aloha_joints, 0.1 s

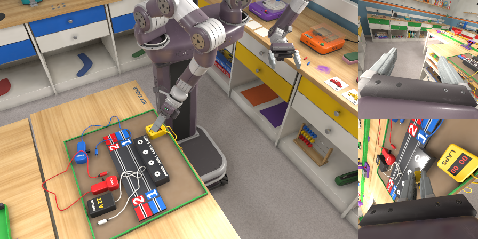R joints -19 54 48 107 71 -45 -83, 248 -280 112, 9 -68 -73, -65 52 -56, 15. L joints 78 77 -1 131 -102 -80 152, 306 306 271, 88 -46 -7, -47 -88 -2, 94. Torso joints 840. Base. Camera 1043 -536 1034, -62 29 -73, 44 90 -2
[1.354, 1.346, -0.021, 2.293, -1.777, -1.388, 2.656, 1.00, -0.331, 0.939, 0.841, 1.861, 1.235, -0.784, -1.453, 0.16, 0.840, 0.000, 0.000, 0.000]

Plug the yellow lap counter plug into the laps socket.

[1.354, 1.346, -0.021, 2.293, -1.777, -1.387, 2.656, 1.00, -0.320, 0.872, 0.904, 1.848, 1.260, -0.800, -1.176, 0.00, 0.840, 0.000, 0.000, 0.000]
